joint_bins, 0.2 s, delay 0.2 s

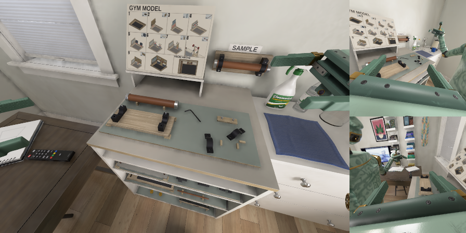R joints 41 41 13 118 -83 100 -69, 398 -216 330, 3 100 -7, 99 -2 14, 110. L joints -6 38 57 135 -81 89 -66, 343 317 261, 55 -83 -7, -84 -54 -8, 110. Torso joints 264. Base. Head 1 46. Camera 178 2 450, 70 2 -72, 2 -100 0

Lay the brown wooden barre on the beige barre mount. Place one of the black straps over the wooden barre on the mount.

127 128 129 128 128 128 127 255 128 128 128 129 128 128 129 255 128 142 169 122 128 128
